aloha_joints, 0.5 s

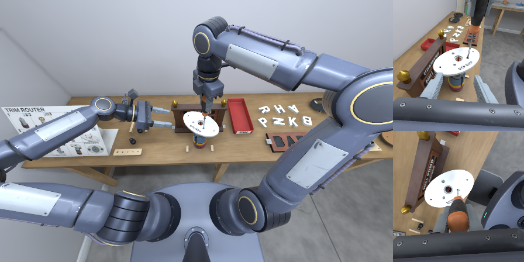R joints -7 23 40 85 -28 93 -67, 397 -58 369, 1 0 -100, -90 -44 -1, 29. L joints 72 42 88 116 -5 43 109, 406 102 290, 16 -87 -47, -98 -18 -1, 60. Torso joints 586. Base. Head -3 56. Camera 42 -3 728, 55 -3 -83, -6 -100 0
[1.256, 0.732, 1.539, 2.029, -0.084, 0.750, 1.904, 0.55, -0.124, 0.394, 0.696, 1.479, -0.495, 1.619, -1.176, 0.26, 0.586, 0.000, 0.000, 0.000, -0.056, 0.983]

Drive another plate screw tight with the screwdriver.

[1.256, 0.732, 1.538, 2.029, -0.085, 0.750, 1.904, 0.55, -0.235, 0.372, 0.533, 1.481, -0.440, 1.584, -0.154, 0.00, 0.586, 0.000, 0.000, 0.000, -0.056, 0.982]
